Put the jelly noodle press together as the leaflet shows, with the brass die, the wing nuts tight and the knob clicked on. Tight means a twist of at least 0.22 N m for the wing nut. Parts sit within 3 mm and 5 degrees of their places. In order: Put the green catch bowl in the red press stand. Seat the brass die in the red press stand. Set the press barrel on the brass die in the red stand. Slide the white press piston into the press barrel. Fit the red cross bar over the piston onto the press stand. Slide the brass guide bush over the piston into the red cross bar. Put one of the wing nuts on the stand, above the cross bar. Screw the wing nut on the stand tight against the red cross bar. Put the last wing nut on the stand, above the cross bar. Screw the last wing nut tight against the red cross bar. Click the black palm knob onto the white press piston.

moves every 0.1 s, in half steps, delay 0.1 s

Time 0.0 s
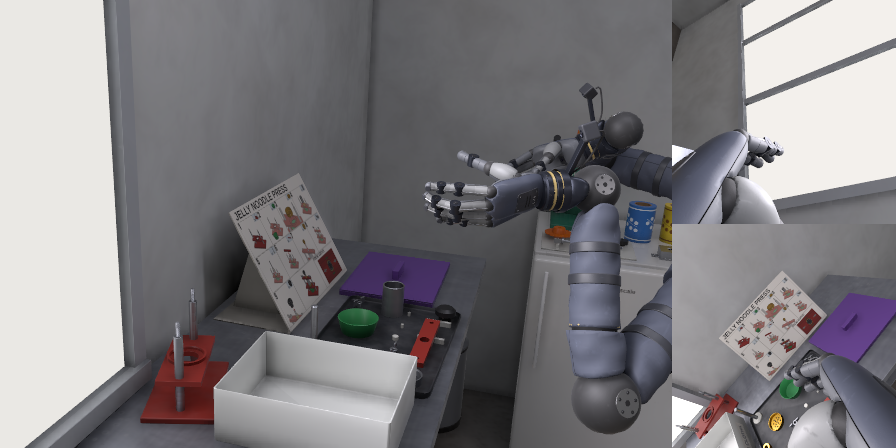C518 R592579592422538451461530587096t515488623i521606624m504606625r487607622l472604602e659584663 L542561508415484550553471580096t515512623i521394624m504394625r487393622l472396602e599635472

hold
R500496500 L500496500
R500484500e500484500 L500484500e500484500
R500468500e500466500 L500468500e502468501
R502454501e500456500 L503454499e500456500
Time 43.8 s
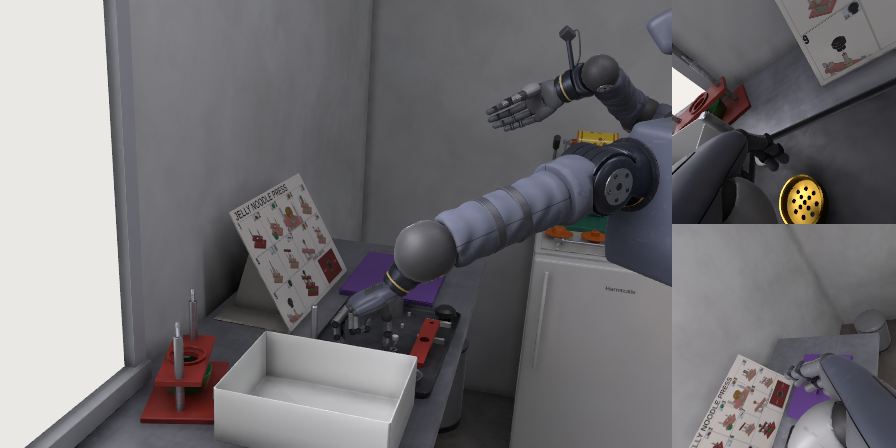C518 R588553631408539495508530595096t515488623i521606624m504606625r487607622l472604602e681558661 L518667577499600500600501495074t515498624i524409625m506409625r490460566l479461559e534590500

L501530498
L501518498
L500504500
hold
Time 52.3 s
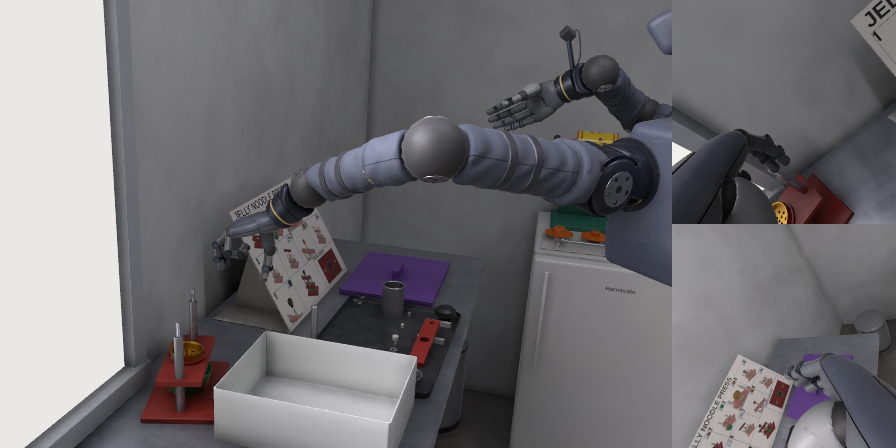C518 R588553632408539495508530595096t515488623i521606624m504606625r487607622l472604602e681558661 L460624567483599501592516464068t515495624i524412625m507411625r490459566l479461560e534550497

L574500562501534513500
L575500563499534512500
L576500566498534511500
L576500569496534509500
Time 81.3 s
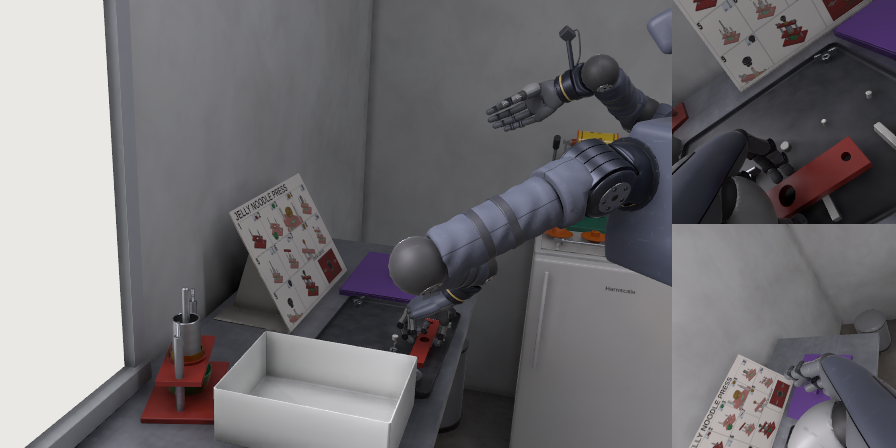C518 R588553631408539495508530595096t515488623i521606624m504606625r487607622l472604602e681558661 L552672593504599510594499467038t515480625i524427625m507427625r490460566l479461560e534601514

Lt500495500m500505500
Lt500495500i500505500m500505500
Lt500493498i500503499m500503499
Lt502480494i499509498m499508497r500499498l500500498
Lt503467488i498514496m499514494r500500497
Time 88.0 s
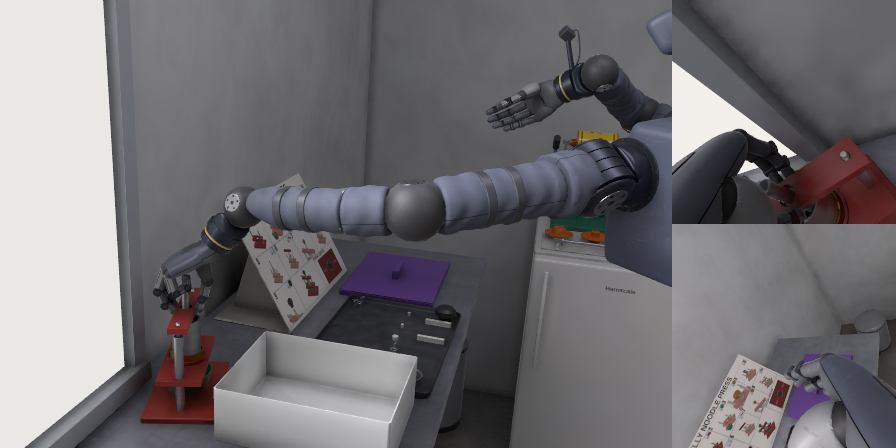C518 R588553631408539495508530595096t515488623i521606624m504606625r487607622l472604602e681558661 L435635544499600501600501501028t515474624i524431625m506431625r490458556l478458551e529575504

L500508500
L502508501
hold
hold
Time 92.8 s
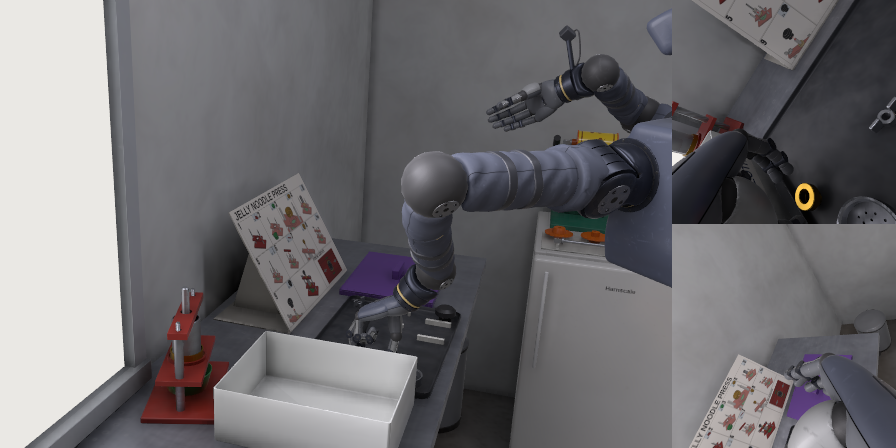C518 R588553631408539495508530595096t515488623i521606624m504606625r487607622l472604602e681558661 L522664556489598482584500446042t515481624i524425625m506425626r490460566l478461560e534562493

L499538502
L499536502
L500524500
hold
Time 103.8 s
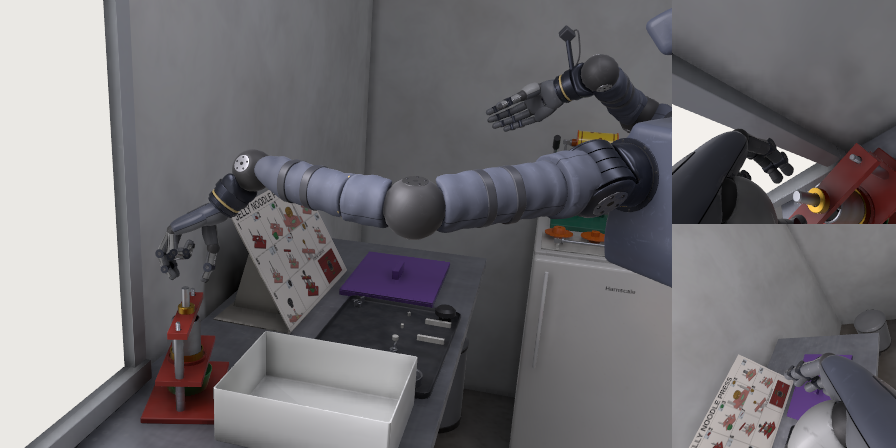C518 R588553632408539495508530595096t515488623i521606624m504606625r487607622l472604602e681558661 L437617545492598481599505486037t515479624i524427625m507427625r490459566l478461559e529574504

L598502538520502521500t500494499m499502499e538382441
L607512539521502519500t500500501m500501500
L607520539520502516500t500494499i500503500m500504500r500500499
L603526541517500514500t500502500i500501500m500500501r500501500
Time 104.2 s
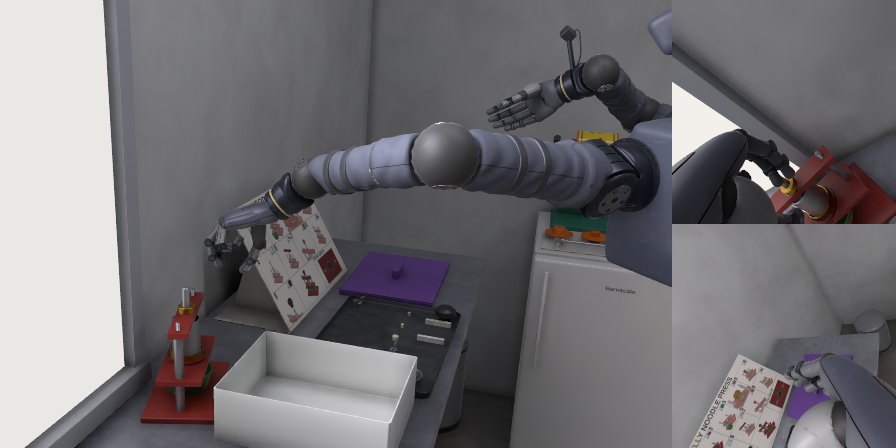C518 R588553631408538495507530595096t515488623i521606624m504606625r487607622l472604602e681558661 L457617553477597495596522486030t515475624i524430625m506431625r490460566l478461559e537551491

L598530540514500507500
L594534540512500503500i500499500r500500501
L589540539507498497500m500499500
L588546541503496492500
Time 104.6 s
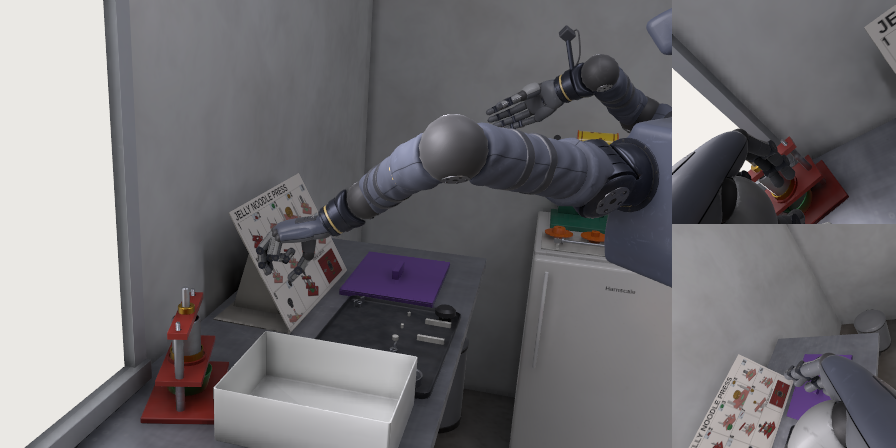C518 R588553631408539495508530595096t515488623i521606624m504606625r487607622l472604602e681558661 L479624562471596504595529489031t515476624i524431625m506431625r490460566l478461559e539548488

L584552540499496487500
L581554541497496483500
L579556540498496482500
L581556538498496482500
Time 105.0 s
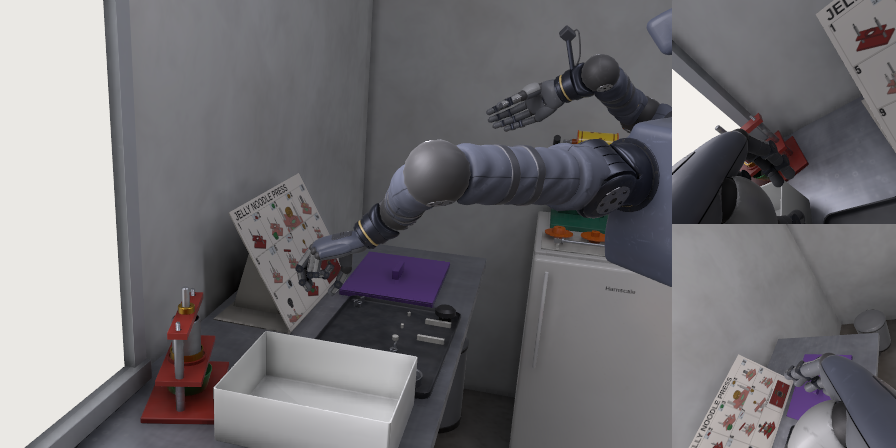C518 R588553631408539495508530595096t515488623i521606624m504606625r487607622l472604602e681558661 L497635571480598503598520492031t515476624i524430625m506430625r490460566l478461559e534558493

L582556539497496483500
L582556539497496483500
L581556538497498483500
L579558537496498485500
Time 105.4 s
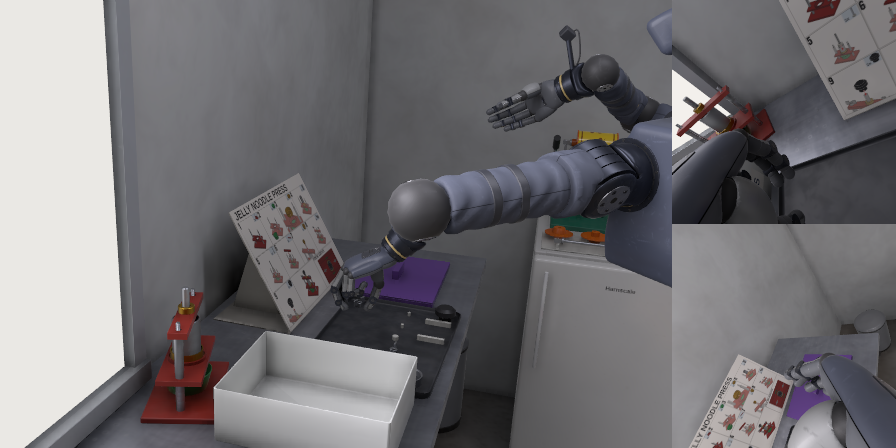C518 R588553631408539495508530595096t515488623i521606624m504606625r487607622l472604602e681558661 L516648579493600501600507495031t515476624i524430625m506430625r490460566l478461559e530574501

L576562530498498489500
L572562522
L556550514501498498500
L536532508
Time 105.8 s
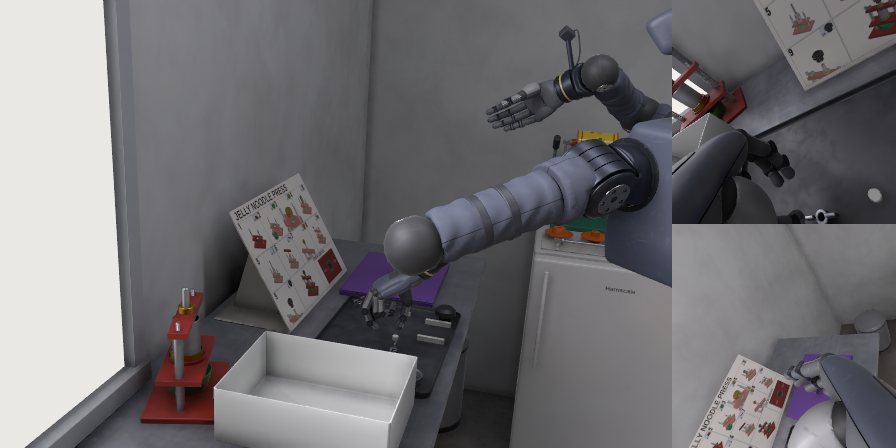C518 R588553631408539495508530595096t515488623i521606624m504606625r487607622l472604602e681558661 L532661585500600499600500496031t515476624i524430625m506430625r490460566l478461559e531591510

L517516504
hold
hold
hold
L500514500
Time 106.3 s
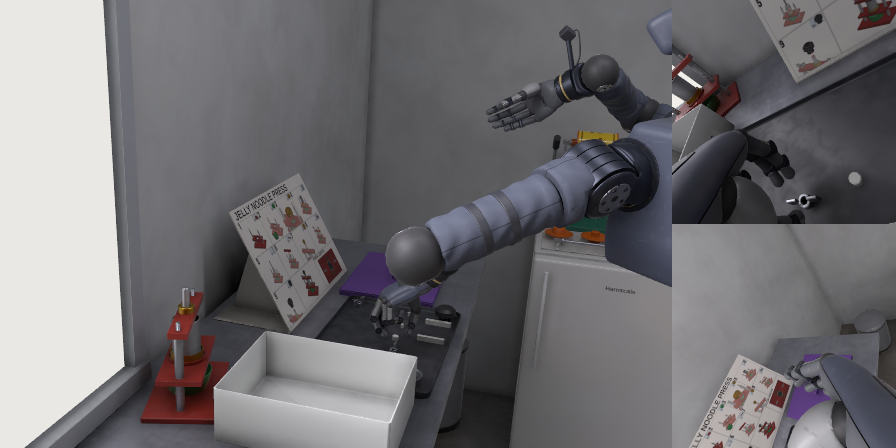C518 R588553631408539495508530595096t515488623i521606624m504606625r487607622l472604602e681558661 L536664586500600500600500497031t515476624i524430625m506430625r490460566l478461559e532596512

L501528498
L501536498
L498536499
L498530499e499504504
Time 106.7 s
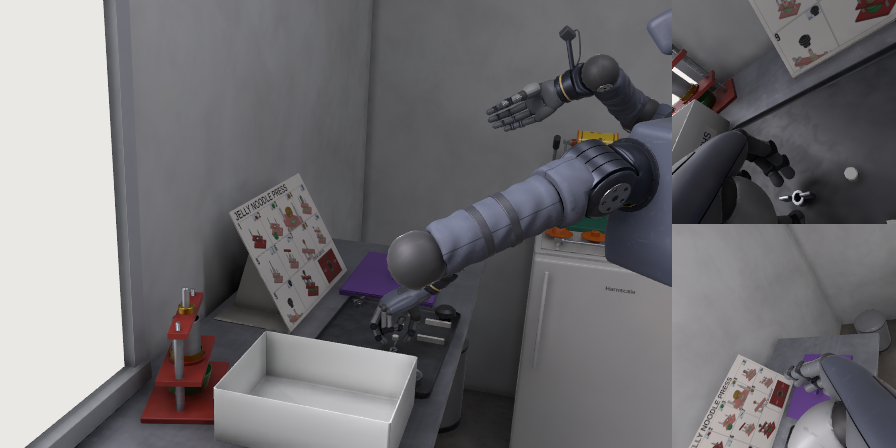C518 R588553631408539495508530595096t515488623i521606624m504606625r487607622l472604602e681558661 L536669586500600500600500497031t515476624i524430625m506430625r490460566l478461559e533598513

L500522500e499502504
L500510500
hold
hold
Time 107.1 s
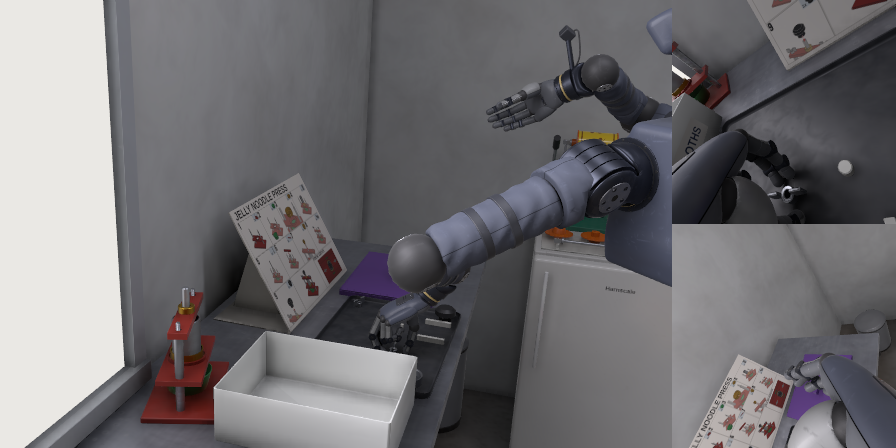C518 R588553631408539495508530595096t515488623i521606624m504606625r487607622l472604602e681558661 L535674586500600500600500497031t515476624i524430625m506430625r490460566l478461559e533600513

Lt500496500i500504500m500505500
hold
Li500504500m500505500
Lt500497500i500504500m500505500
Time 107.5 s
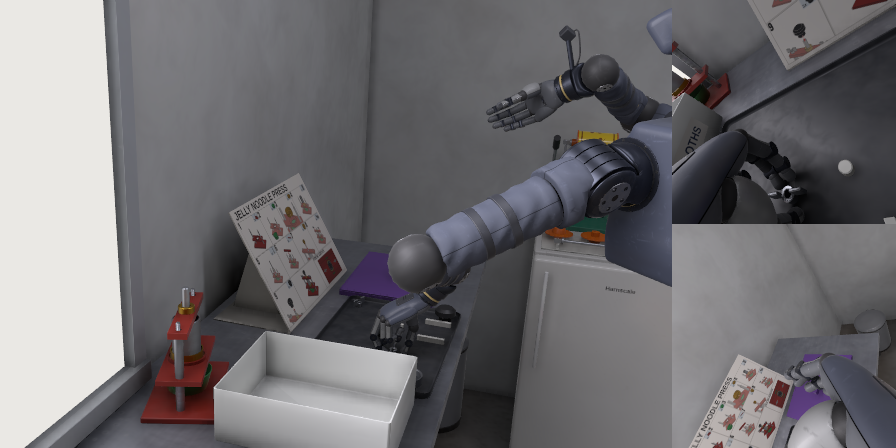C518 R588553631408539495508530595096t515488623i521606624m504606625r487607622l472604602e681558661 L535674586500600500600500497024t515473624i524434625m506435625r490460566l478461559e533600513

Lt500497500i500504500m500505500
Li500504500m500505500
Lt500497500i500505500m500505500
Lt500497500i500504500m500505500
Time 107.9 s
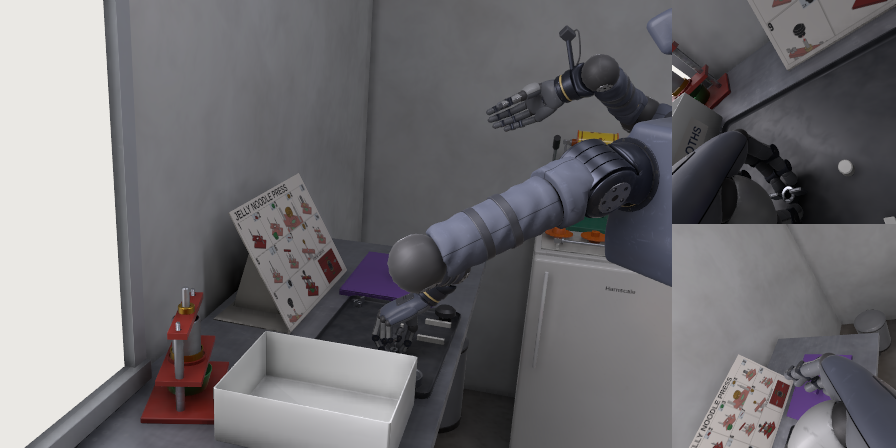C518 R588553631408539495508530595096t515488623i521606624m504606625r487607622l472604602e681558661 L535674586500600500600500497016t515470624i524438625m506440626r490460566l478461559e533600513

Lt500497500i500505500m500506500
Lt500501500i500505500m500501499
Li500505500m500500499
Li500505500
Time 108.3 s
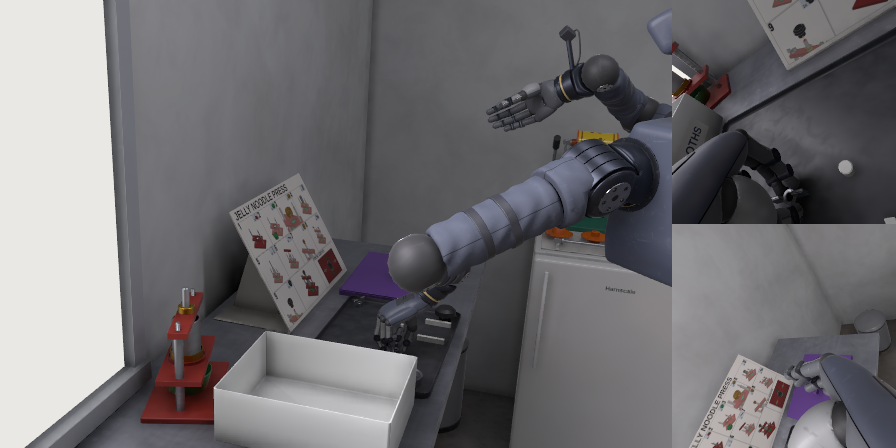C518 R588553631408539495508530595096t515488623i521606624m504606625r487607622l472604602e681558661 L535674586500600500600500497012t515470624i524444626m506444626r490460566l478461559e533600513

Lt500495499i500501499m500503499r500500499
Lt501489498i499502499m500505499r500500497l501500498
Lt501488497i499502498m500505498
Li499504498r500500497l501500497
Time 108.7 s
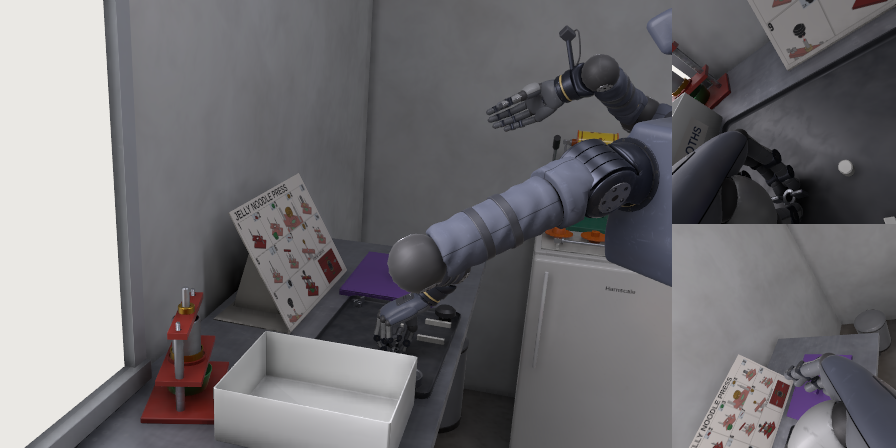C518 R588553631408539495508530595096t515488623i521606624m504606625r487607622l472604602e681558661 L535674586500600500600500497009t515469624i524445625m507444625r490460565l479461558e533600513

Lt501489497i499506498m499506497r500500497
Lr500500497l501500498
Lr500500497l500500498
Lr500500497l500500498
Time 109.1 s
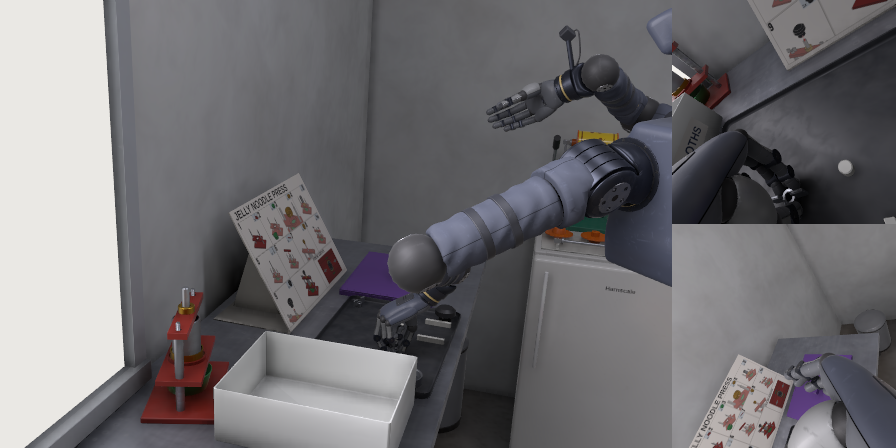C518 R588553631408539495508530595096t515488623i521606624m504606625r487607622l472604602e681558661 L535674586500600500600500497008t515468624i524445625m506445625r490460561l479461556e533600513

hold
L500486500i498505498r500499497l500499498
L498462499
L485438497501502498500
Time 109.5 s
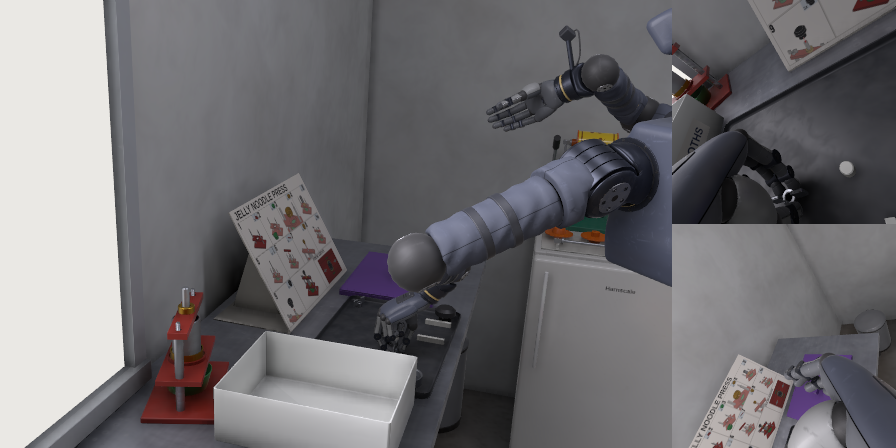C518 R588553631408539495508530595096t515488623i521606624m504606625r487607622l472604602e681558661 L535672586500600500600500497009t515468624i524445625m506445625r490460558l479460553e533599513

L467420492500506500500r500499499l500499498
L450414488500508500500
L438420484500510500500
L426428484500514500500r500499499
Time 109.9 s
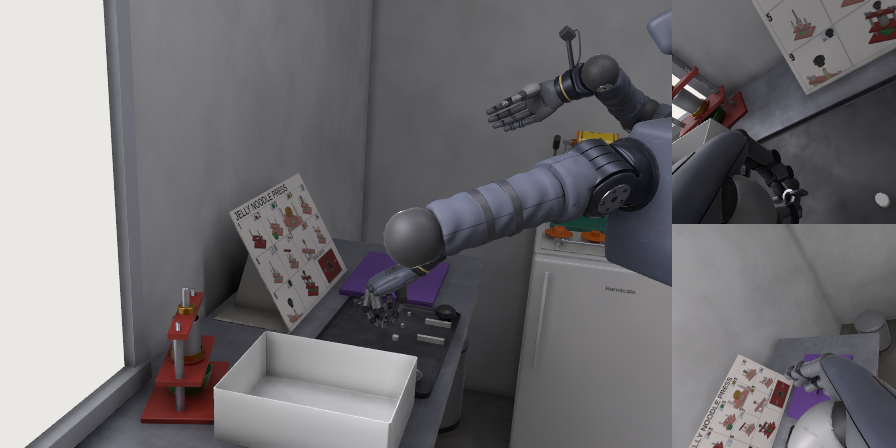C518 R588553631408538495507530595096t515488623i521606624m504606625r487607622l472604602e681558661 L527655584500600500600500492009t515468624i523445625m506445625r490459557l478459551e530587508

L419438481500516500500
L413442479500518500500
L411446481500518500500
L411448478502518501500
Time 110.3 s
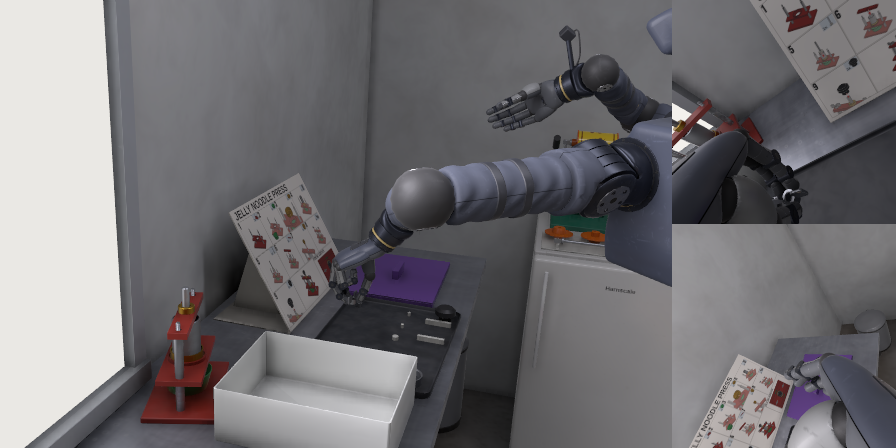C518 R588553631408538495507530595096t515488623i521606624m504606625r487607622l472604602e681558661 L509642579500600500598500479009t515468624i523445625m506445625r490458556l478459551e531569498

L411448478501518503500
L408452478499518502500t500488497r499499499
L405458479500520500500t500486496i499506498m500507497
L404466478500522500500t500488497
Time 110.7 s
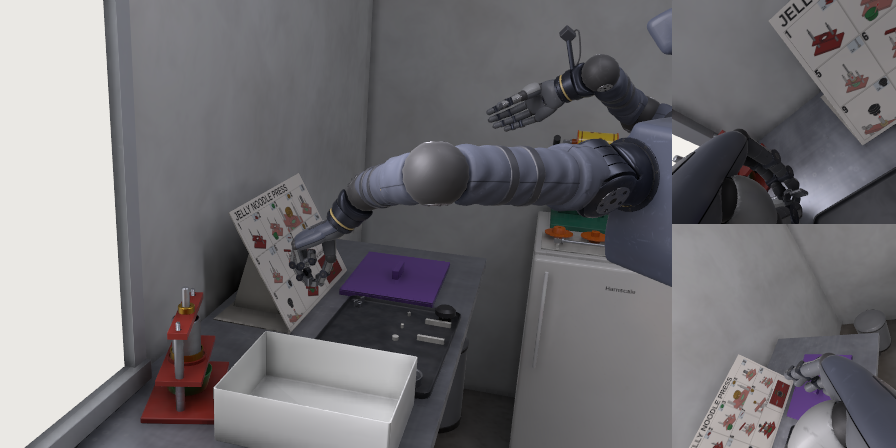C518 R588553631408538495508530595096t515488623i521606624m504606625r487607622l472604602e681558661 L489631575500600500594500466009t515468624i523445625m506445625r490457556l478459551e534558493

L402474477501522503500t501487496
L400482476501522503500t501485495i499507497m499508496
L399490474499524502500t501484495
L398496476499524502500
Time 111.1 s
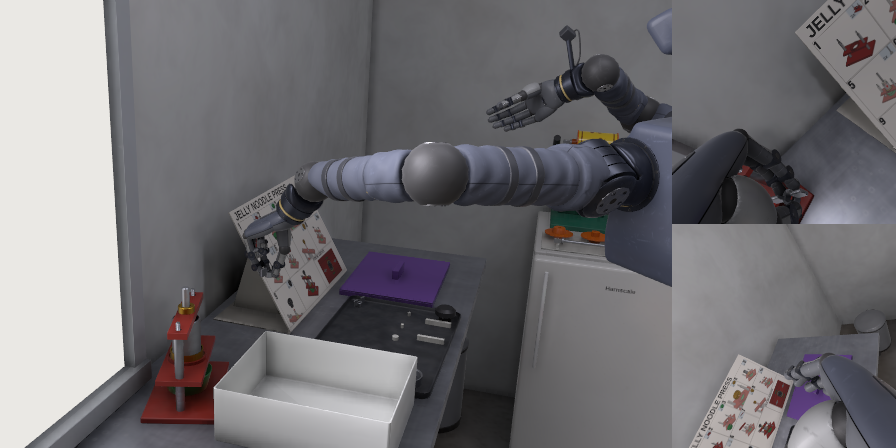C518 R588553631408539495508530595096t515488623i521606624m504606625r487607622l472604602e681558661 L467626570500600500587500451008t515468624i524446625m506445625r490457556l478459551e534558493

L396502475499524502500i498507497m500509496
L403504475499522502500
L415506479498520503500
L426504481498518503500
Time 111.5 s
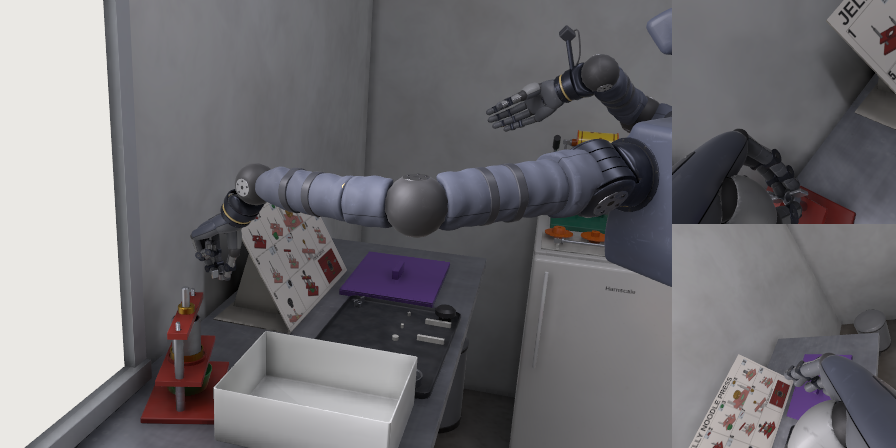C518 R588553631408539495508530595096t515488623i521606624m504606625r487607622l472604602e681558661 L445626565500600500577500437008t515468624i524446625m507445625r490457556l478459551e530572503

L444504486499514502500
L462504491499510502500
L480502494
hold
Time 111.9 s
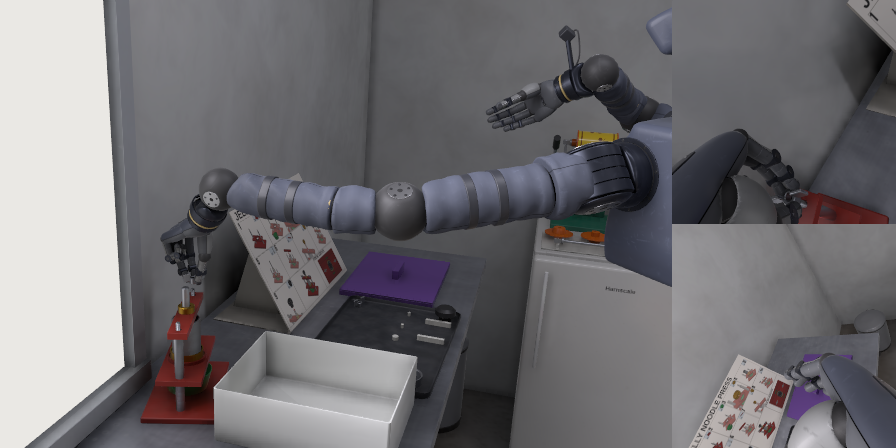C518 R588553632408539495508530595096t515488623i521606624m504606625r487607622l472604602e681558661 L434627563499600501571501430008t515468624i524446625m507445625r490457556l478459551e526580521

Lt500490497i499504499m499506497
hold
hold
Li499505498
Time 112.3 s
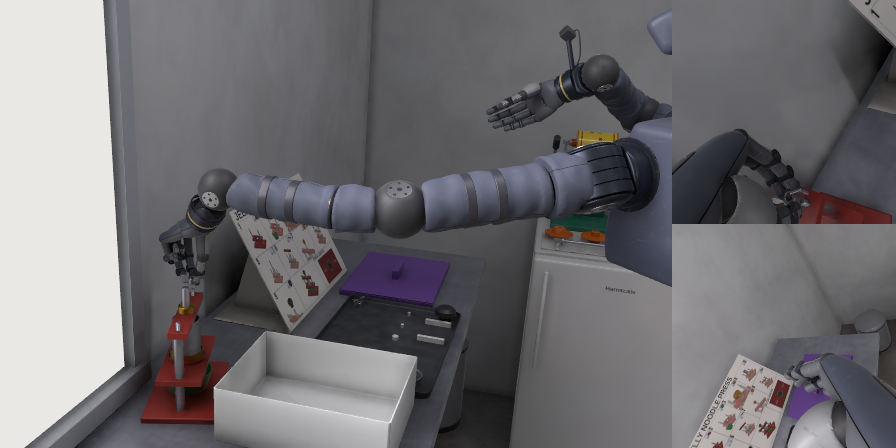C518 R588553631408539495508530595096t515488623i521606624m504606625r487607622l472604602e681558661 L434627562498600500571501430008t515468624i524445625m506445625r490457556l478459551e526580523

hold
L502504501
L503510499501500503500
L503512499
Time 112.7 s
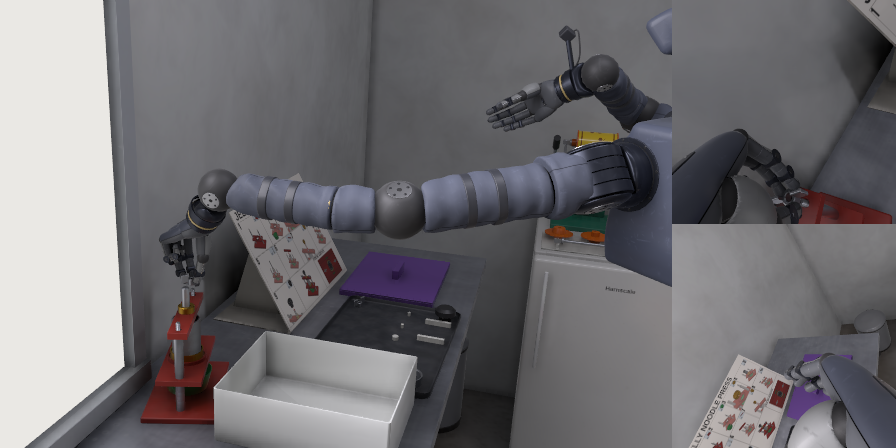C518 R588553631408539495508530595096t515488623i521606624m504606625r487607622l472604602e681558661 L434628563498600500571501430008t515468624i524445625m506445625r490457556l478459551e526580522

L501510498501500503500
L502510501
L502510501
L502510501
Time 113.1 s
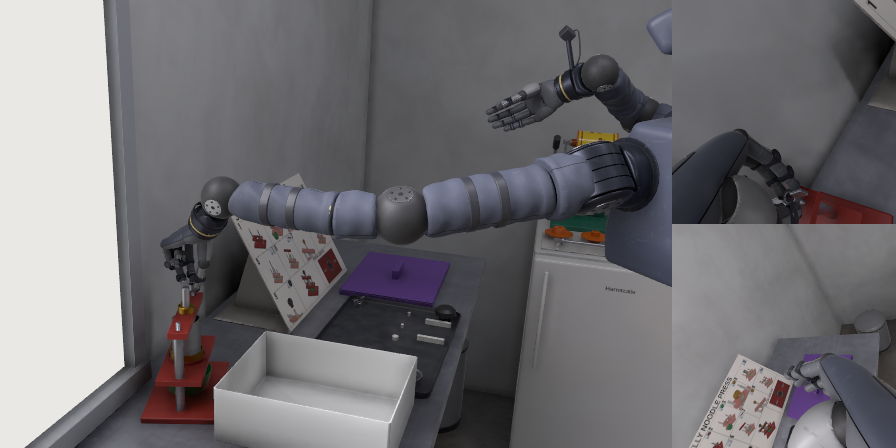C518 R588553631408539495508530595096t515488623i521606624m504606625r487607622l472604602e681558661 L434631562496600500571503430008t515468624i524445625m506445625r490457556l478459551e526582520

L500508500
L501504498
hold
hold
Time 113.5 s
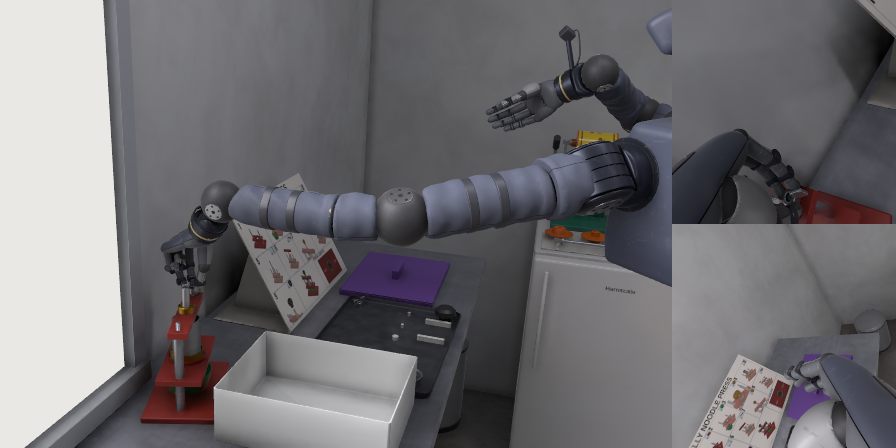C518 R588553631408539495508530595096t515488623i521606624m504606625r487607622l472604602e681558661 L434632562496600500571503430008t515468624i524445625m506445625r490457556l478459551e526582520

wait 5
Lt500494498i499503499m500504498
Lt500499500i500501500m500501500
Lt500501500i500499500m500499500
Lt500503500i500498500m500497500
Lt500504500i500496500m500496500
Lt500506500i500491500m500491500r500501501l500501501
Lt500513500i500482500m500484500r500501502l501502503
Lt500517500i500478500m500479500r500502506l500501504
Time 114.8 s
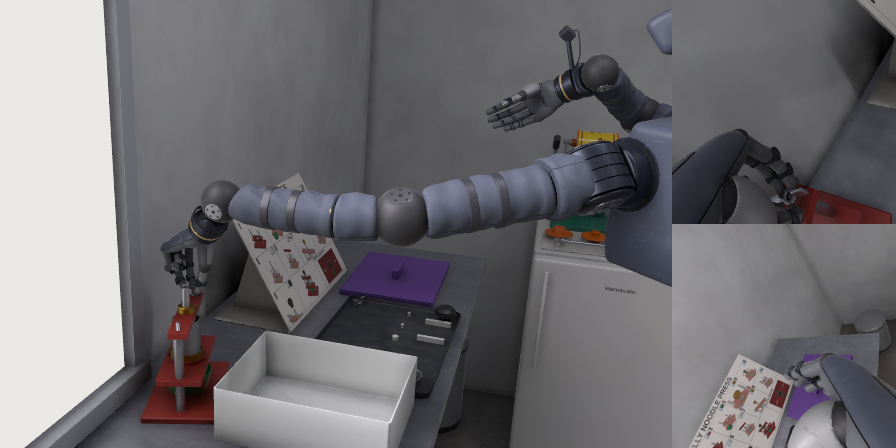C518 R588553631408539495508530595096t515488623i521606624m504606625r487607622l472604602e681558661 L434632562496600500571503430018t515473624i524440626m506439625r490457556l478459551e526582520

Lt500512500i500484500r500501504l501501503
Ll501501506
Lt500501500r500502503l501501504
Lr500502503l500500504
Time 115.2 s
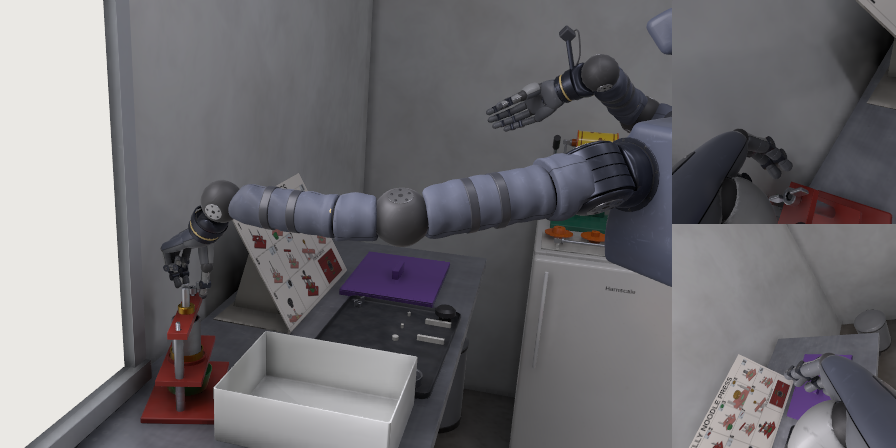C518 R588553631408539495508530595096t515488623i521606624m504606625r487607622l472604602e681558661 L434632562496600500571503430054t515488624i524419626m506419626r490459561l478461556e526582520

Lr500501503
hold
L501496498r500499501
L501490498502500497500r500499501l501500500
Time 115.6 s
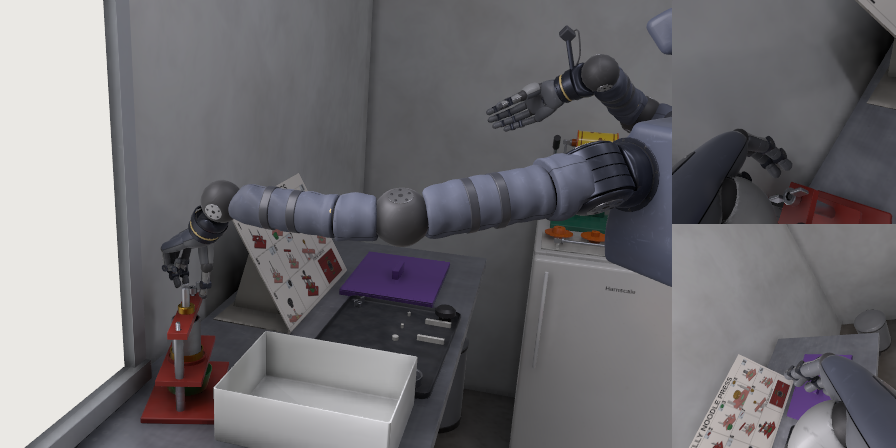C518 R588553631408539495508530595096t515488623i521606624m504606625r487607622l472604602e681558661 L434632562496600500571503430055t515488624i524419626m506418626r490461564l478461559e526582520

L503486502504496498500r500499501
L509488518505486503500r500500501
L511494530507476507500r500500501e508490450
L507496536511472512500
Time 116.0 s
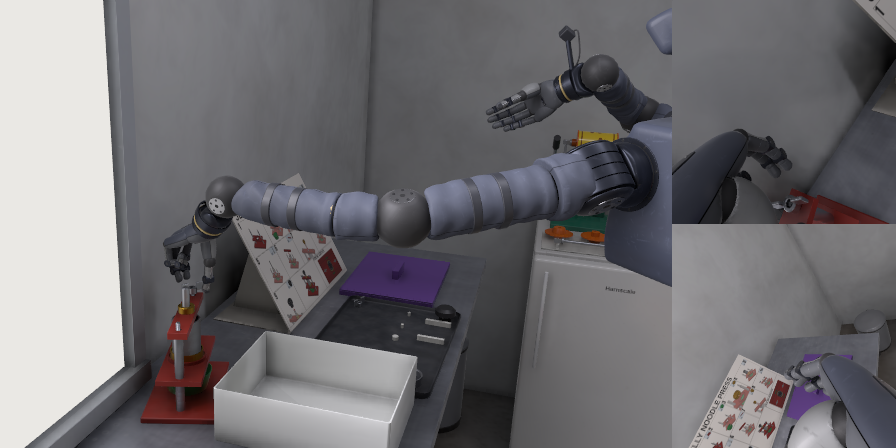C518 R588553631408539495508530595096t515488623i521606624m504606625r487607622l472604602e681558661 L435630565496600503576505435055t515488624i524419626m506418626r490460565l479461559e527582517

L495494533513472516500
L479494524514474519500
L472492510513476523500t500499500i500501500m500502500
L487496494514486526500t500495500i499503500m500503500
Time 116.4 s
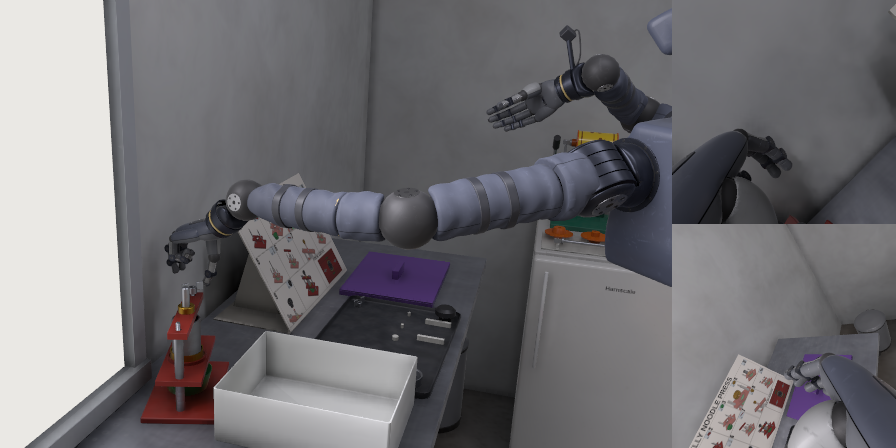C518 R588553631408538495508530595096t515488623i521606624m504606625r487607622l472604602e681558661 L432628571481598510586521453054t515488624i524419626m506418626r490460566l479461559e528580511

L507496478514496526500t501490499i499505499m500505499r500500497l500500498
L523496470509496518500t500484498i499508499m500508498
L525500464506494509500i500507499r500500497l501500497
L513502463503492502500t498488498i500508499m500508499r500500497l501499497
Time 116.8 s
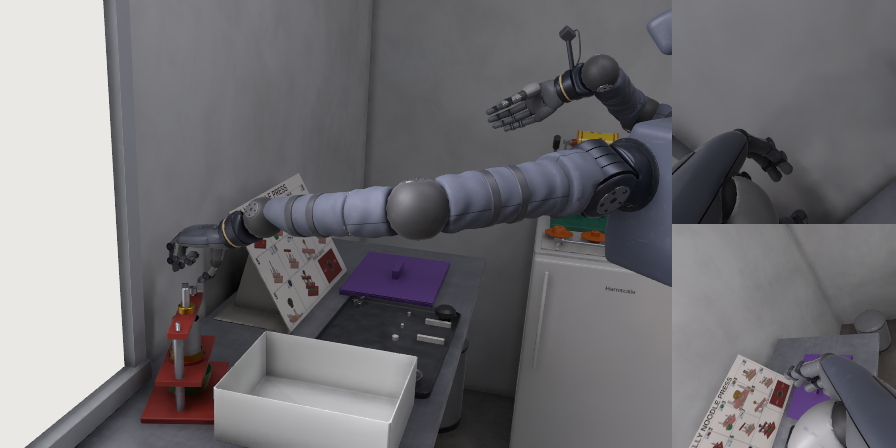C518 R588553631408538495507530595096t515488623i521606624m504606625r487607622l472604602e681558661 L433628567465592516583538460034t518474623i523425625m506425624r490460563l479461558e530574502

L499504463500490500500t498491498i500508499m500507499r500500497
L483502469500490500500t498493498i500507499m500507499r500500497l500500498
L471500475500490500500t496511503i500497502m500498502r500500502l500501502
L462500484500490500500t494513503
